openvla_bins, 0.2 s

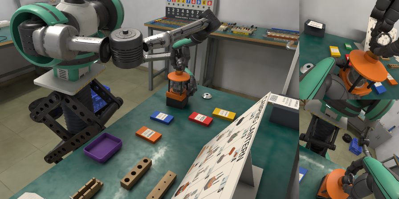R 124 -137 961, 1 85 52, -72 -35 59, 19, tips 14 30 124, 24 65 125, 6 63 125, -10 43 56, -22 41 51. L 133 -39 1035, -48 82 -32, -82 -29 49, 71, tips 16 -5 125, 23 -90 127, 6 -91 125, -10 -43 56, -22 -42 51. Base. Camera 561, -1 -86 -52

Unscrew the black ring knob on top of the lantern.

128 129 128 128 122 125 16 128 114 132 129 136 130 128 135 131 128 127 129 128 128 129 128 128 128 128 128 128 148 128 128 128 128 128 128 128 128 128 128 128 128 128 128 128 128 128 128
